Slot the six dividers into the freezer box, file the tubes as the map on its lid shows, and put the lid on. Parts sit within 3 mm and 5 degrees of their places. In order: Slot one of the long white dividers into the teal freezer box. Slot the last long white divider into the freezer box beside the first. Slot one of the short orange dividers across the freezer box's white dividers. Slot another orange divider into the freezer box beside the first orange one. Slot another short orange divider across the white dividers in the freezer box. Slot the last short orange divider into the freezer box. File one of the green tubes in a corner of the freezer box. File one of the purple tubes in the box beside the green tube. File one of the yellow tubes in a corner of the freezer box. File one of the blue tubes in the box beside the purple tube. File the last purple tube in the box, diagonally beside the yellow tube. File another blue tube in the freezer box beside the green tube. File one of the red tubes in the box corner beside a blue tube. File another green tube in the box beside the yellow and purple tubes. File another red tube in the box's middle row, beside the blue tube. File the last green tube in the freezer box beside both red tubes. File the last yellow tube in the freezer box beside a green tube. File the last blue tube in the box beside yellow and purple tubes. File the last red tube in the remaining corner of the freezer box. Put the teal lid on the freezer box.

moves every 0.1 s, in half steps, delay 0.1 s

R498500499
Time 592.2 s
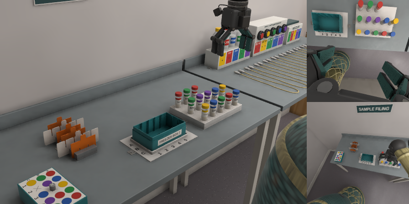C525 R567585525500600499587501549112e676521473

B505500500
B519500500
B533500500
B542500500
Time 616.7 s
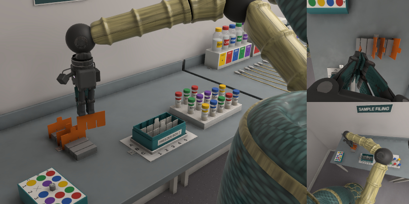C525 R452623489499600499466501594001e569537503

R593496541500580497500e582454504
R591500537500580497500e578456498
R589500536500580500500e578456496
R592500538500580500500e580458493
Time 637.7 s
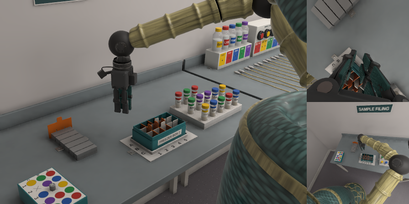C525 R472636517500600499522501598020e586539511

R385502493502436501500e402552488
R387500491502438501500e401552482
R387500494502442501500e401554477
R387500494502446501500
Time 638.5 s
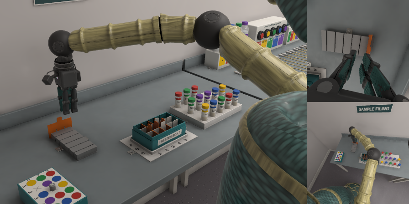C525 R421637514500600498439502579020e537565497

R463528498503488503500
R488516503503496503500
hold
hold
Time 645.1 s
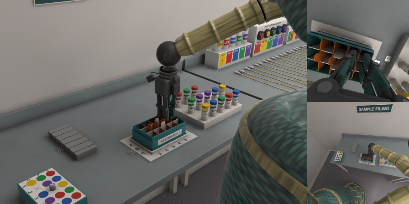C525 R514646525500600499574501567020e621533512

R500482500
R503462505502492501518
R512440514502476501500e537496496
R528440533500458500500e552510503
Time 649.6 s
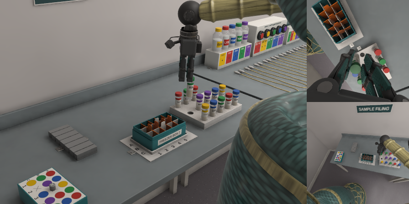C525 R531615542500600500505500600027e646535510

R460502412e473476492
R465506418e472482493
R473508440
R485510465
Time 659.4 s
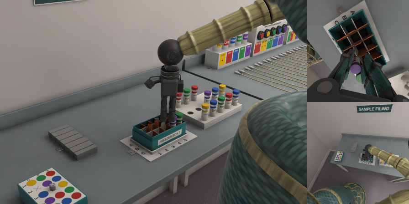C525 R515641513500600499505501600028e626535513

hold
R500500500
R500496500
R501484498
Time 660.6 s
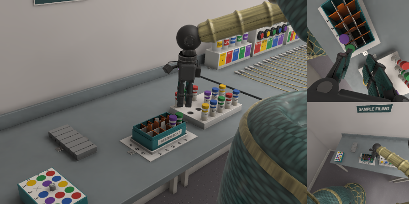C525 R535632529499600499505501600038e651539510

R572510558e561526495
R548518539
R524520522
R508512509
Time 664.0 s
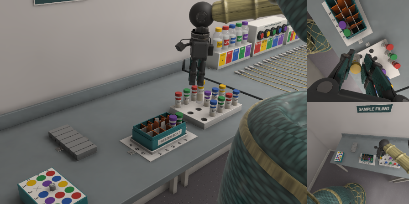C525 R536613530500600499505501600027e652531505

R415500430e425474504
R417502428e422474502
R417500428e420474497
R415500430e417476495
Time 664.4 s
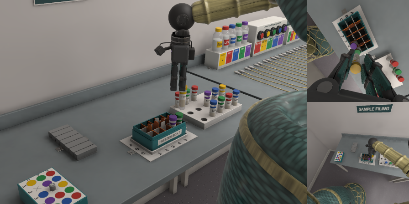C525 R521613516500600499505501600027e639527505

R415500430e414478492
R417502431e415480491
R423506436e421486490
R445512453e441494494
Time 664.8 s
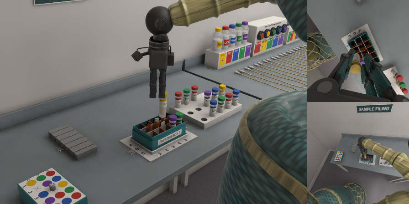C525 R503613501500600499505501600027e621521504

R468516472e464500500
R488510490
R497504497
hold
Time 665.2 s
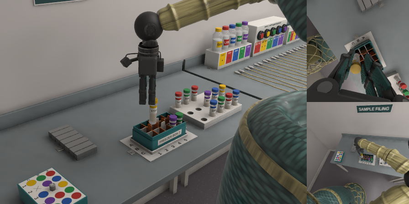C525 R496616496499600499505501600027e611521503

hold
R501516498
R501534498
R501546498
R501550498e487518513
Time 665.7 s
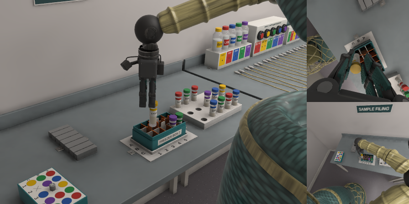C525 R496620496499600499505501600027e610522504

R500556500e486522514
R499558502e484522513
R500556500e484520513
R500550497e486518512
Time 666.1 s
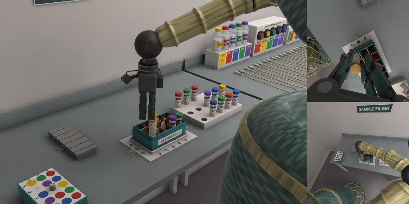C525 R496631496500600499505501600027e607526506

R501540498
R500530500
R500514500
hold
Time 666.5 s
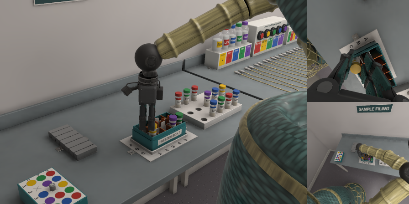C525 R497640496500600499505501600027e605529508

hold
R500500500500500500510
R499500502500500500507
hold
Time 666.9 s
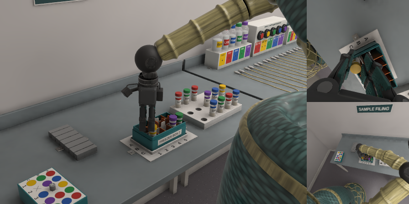C525 R497641496500600499505501600031e604529508

hold
R500490497
R500476497
R514462511500500500504
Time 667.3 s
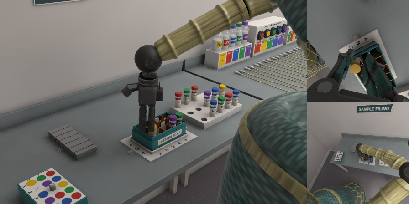C525 R497639496500600499505501600034e605528508

R538458533e557494502
R563466553e581504508
R577482564e589512510
R580494569e591518508
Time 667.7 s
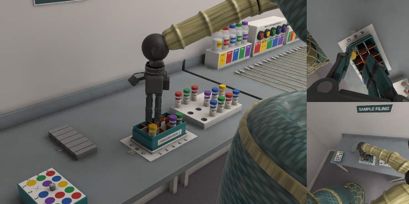C525 R506632504499600499505501600038e621528509

R580500569e587520506
R582500571e586522505
R582500571e583524502
R580498569e581524498
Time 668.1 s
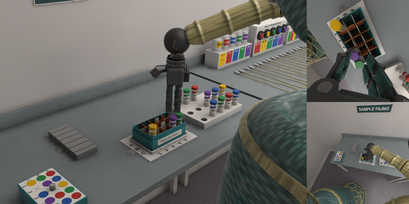C525 R522632517499600499505502600038e635532510

R580500569e578526496
R580498569e575524493
R582500571e572526493
R580502569e567528493
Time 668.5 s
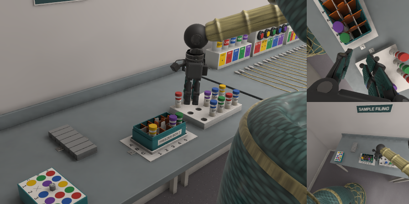C525 R542632535499600499505502600038e657539509

R577508567e560530492
R562514554e545526495
R538520533
R516518515
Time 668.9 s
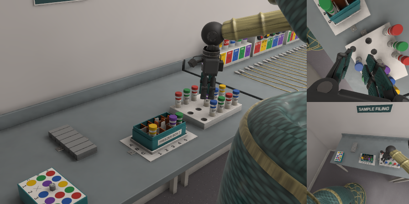C525 R556634547499600498505502600038e666544508

R505508504
hold
hold
hold
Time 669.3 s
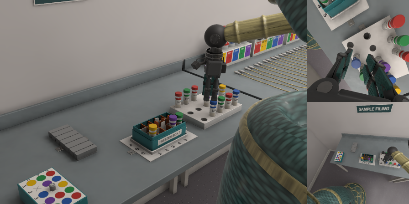C525 R558636549499600499505501600038e667545508

R497512500
R499522502
R499528502
R500526500
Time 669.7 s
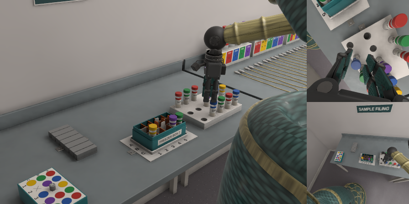C525 R558639549500600499505501600038e666546509

R500516497
R498504499
hold
R500498500500500500484
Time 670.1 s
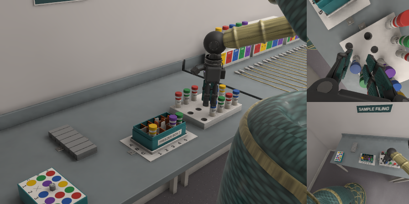C525 R558642549500600499505501600038e666547509

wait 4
R498500499500500500494
hold
hold
R498488499
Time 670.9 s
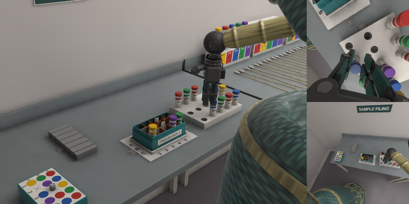C525 R558642549500600499505501600027e666547509

R498474499e508500496
R500464500
R501456498
R498438499
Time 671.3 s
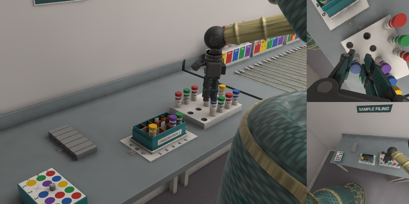C525 R558636549499600499505501600027e667546508

R497418495e504474483
R483410483e495468483
R465414470e480462487
R443440452e462460493
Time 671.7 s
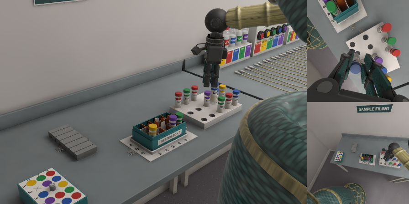C525 R556619547499600499505501600027e667541505

R426468438e447462499
R420490433e438466504
R419498432e435470504
R418502429e431472503
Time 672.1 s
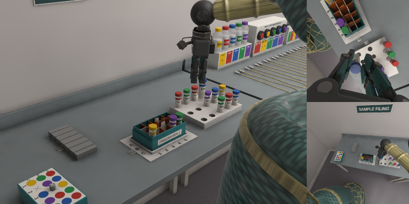C525 R538613532500600499505501600027e653530504

R418500429e429472502
R418498429e428474501
R420500431e424476498
R422504435e424478496
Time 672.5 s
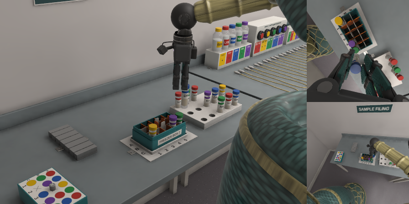C525 R521613517500600499505501600027e637524504

R426506438e427482495
R447512455e446490497
R470516473e468498502
R488510490
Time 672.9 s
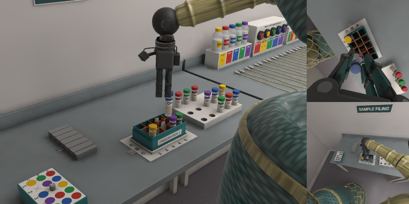C525 R509615507500600499505501600027e624522504

hold
R500500500
hold
hold
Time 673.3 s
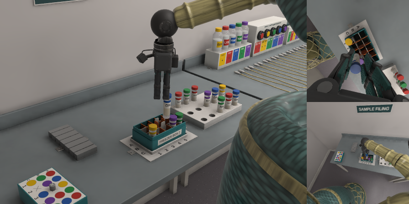C525 R508616507500600499505501600027e624522504

hold
R500516500
R502534501
R500546503
R500550503e490518515
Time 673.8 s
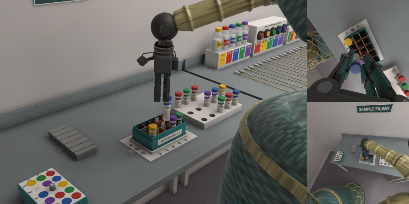C525 R509621507500600499505501600027e623523505

R500554500e489522517
R500556500e487520516
R500556497e484520513
R498550499e486518512
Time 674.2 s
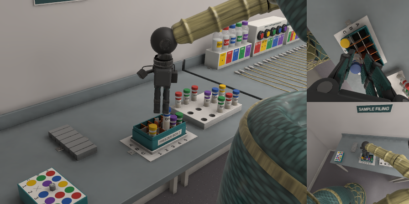C525 R509631507500600498505502600027e620527508

R500540500
R500528500
R500514500
hold
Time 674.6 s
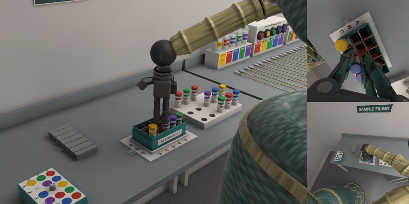C525 R509641507500600499505502600027e618530510

hold
R501500498500500500510
R500500500500500500507
hold
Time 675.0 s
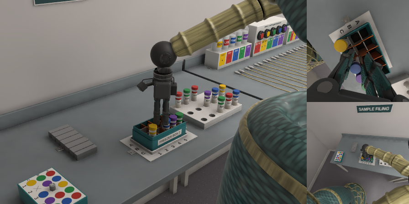C525 R509641507499600499505501600035e618530510

hold
R500496497
R500484497
R503470503500500500504
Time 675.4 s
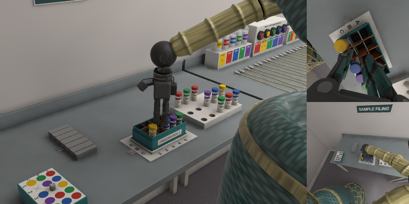C525 R509640507500600499505501600034e618530510

R520458526e535496498
R538458551e556504501
R552472572e564512503
R559490580e565520506
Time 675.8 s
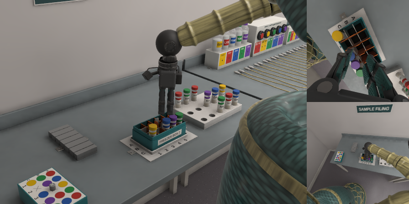C525 R516632517499600499505502600038e628530509

R561498584e561524508
R562498586e559526506
R562500586e555526505
R561500584e550524504
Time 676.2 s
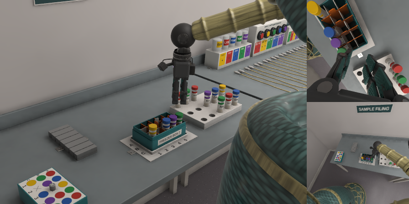C525 R528632533499600498505502600038e639534510

R561500584e546524503
R562500586e544524502
R562500586e540524501
R561500584e534524502
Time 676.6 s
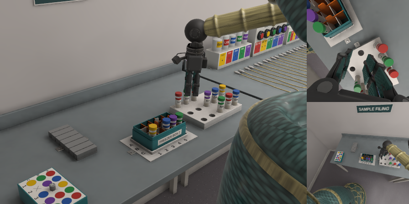C525 R543632554499600498505502600038e651541511

R559504580e530524504
R555510575e525522504
R539518554e513518506
R520520529
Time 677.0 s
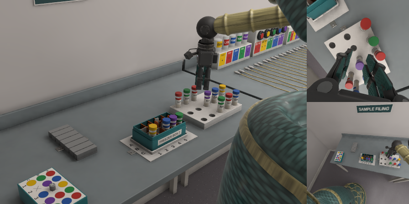C525 R554634569499600498505502600038e656545512

R505514509
hold
hold
R498498499
